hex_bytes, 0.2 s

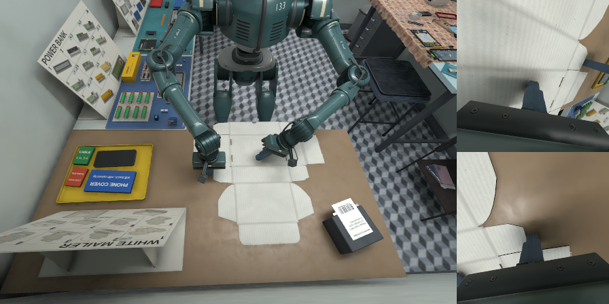R -42 714 335, 0 100 1, -100 0 -5, 0. L 152 709 404, -55 83 -2, -83 -55 -4, 0. Base. Camera 726, 3 86 51, 100 -4 0

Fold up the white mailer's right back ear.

80478B7FE800800800FFF800800800800800800FFF800800800
